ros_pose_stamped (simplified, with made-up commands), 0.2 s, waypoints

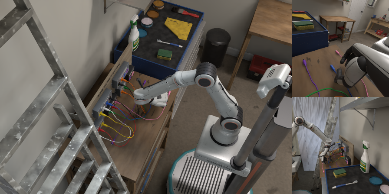R 535 -93 41, 25 -34 -91, -79 -61 1, 12, tips 24 43 154, 24 91 157, 9 62 105, -14 57 94, -30 56 84. Base. Camera 177 1174 1737, 20 -58 -79, -92 -38 5
pose: {position: {x: 0.5355, y: -0.0929, z: 0.0406}, orientation: {x: 0.876, y: -0.430, z: 0.193, w: 0.099}}
gripper: {position: 0.0117}
thumb: {thumb_x: 0.0244, thumb_y: 0.0430, thumb_z: 0.1544}
index: {index_x: 0.0245, index_y: 0.0906, index_z: 0.1567}
middle: {middle_x: 0.0087, middle_y: 0.0615, middle_z: 0.1051}
ring: {ring_x: -0.0141, ring_y: 0.0571, ring_z: 0.0940}
little: {little_x: -0.0300, little_y: 0.0555, little_z: 0.0844}
base: {forward: 0.0000, left: 0.0000, turn_left: 0.000}

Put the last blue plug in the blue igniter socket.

pose: {position: {x: 0.5441, y: -0.1069, z: 0.0260}, orientation: {x: 0.867, y: -0.449, z: 0.191, w: 0.103}}
thumb: {thumb_x: 0.0242, thumb_y: 0.0433, thumb_z: 0.1545}
index: {index_x: 0.0242, index_y: 0.0906, index_z: 0.1565}
middle: {middle_x: 0.0086, middle_y: 0.0616, middle_z: 0.1052}
ring: {ring_x: -0.0141, ring_y: 0.0566, ring_z: 0.0942}
little: {little_x: -0.0301, little_y: 0.0555, little_z: 0.0846}
